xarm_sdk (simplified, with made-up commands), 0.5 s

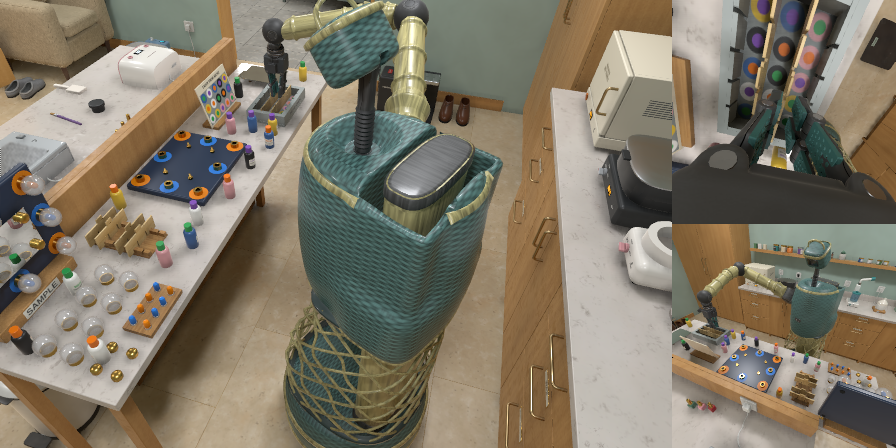R 745 -416 102, 1 0 -100, -93 -38 -1, 16. Base. Camera -458 755 1015, 43 -57 -70, -78 -63 2
arm.set_servo_cartesian([745.5, -416.5, 101.9, -179.6, 0.1, -67.8])
arm.set_gripper_position(121)
base.move(0.0, 0.0, 0.0)

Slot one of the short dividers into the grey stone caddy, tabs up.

arm.set_servo_cartesian([730.5, -357.4, 142.0, -179.7, 0.1, -67.9])
